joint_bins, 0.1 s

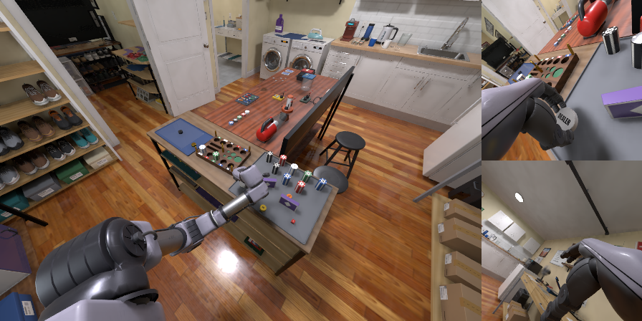R joints -52 32 129 -120 -32 141, 317 -251 190, 88 0 -47, 47 0 88, 96, tips 15 -12 123, 26 105 124, 5 106 125, -16 106 122, -40 102 103. L joints 11 16 96 -20 -98 74, 461 471 53, 0 0 -100, -17 -99 0, 41, tips 14 -18 124, 23 -75 125, 5 -75 125, -11 -41 60, -27 -38 55. Torso joints 547. Base. Head 59 48. Camera 200 67 759, 34 57 -75, 86 -51 0

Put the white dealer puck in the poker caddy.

128 128 128 128 128 128 255 128 128 128 128 128 128 128 128 128 128 128 128 128 128 128 134 139 118 139 132 127 71 128 128 128 128 128 128 128 128 128 128 127 127 128 128 127 128 128 128 128 128 128
